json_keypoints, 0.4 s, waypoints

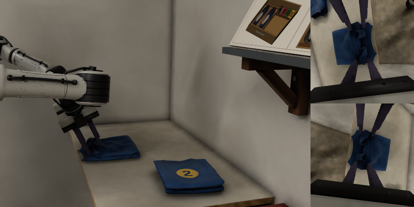R 491 75 51, 45 16 -88, 89 -20 42, 36. L 521 206 51, 39 -18 -90, -88 21 -42, 36. Base. Camera 20 -1137 489, 50 84 -21, 86 -51 2
{"right": {"points": [437.1, 55.8, 156.9, 466.2, 80.9, 39.9, 515.7, 69.5, 63.0]}, "left": {"points": [474.3, 227.8, 160.0, 496.0, 211.7, 39.7, 545.4, 200.0, 63.2]}, "base": [0.0, 0.0, 0.000]}

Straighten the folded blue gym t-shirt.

{"right": {"points": [439.3, 55.0, 171.1, 462.3, 81.9, 53.0, 512.9, 70.2, 73.5]}, "left": {"points": [479.2, 226.6, 173.5, 493.6, 212.7, 52.0, 544.4, 200.7, 72.2]}, "base": [0.1, 0.0, 0.000]}
